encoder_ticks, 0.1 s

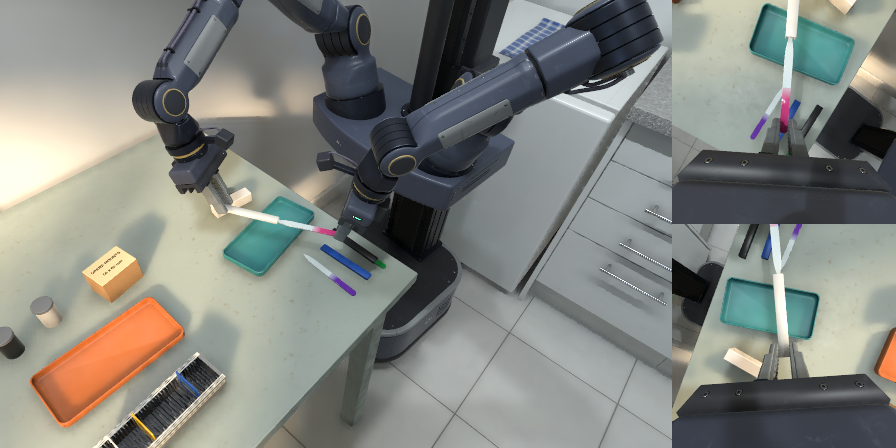R joints -17 56 -5 65 5 70 72, 549 -16 878, -19 30 -93, 85 53 0, 15. L joints 41 27 48 118 140 -40 -28, 423 185 878, 17 -26 -95, -85 -53 0, 11. Torso joints 462. Camera 848 572 1516, -49 -47 -73, -73 68 5
1857,2681,1996,2793,2102,2844,2862,15,2518,2353,2593,3390,3645,1591,1728,11,462

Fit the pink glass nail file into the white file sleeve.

1858,2682,1996,2792,2102,2844,2862,0,2484,2373,2581,3375,3632,1591,1756,0,462
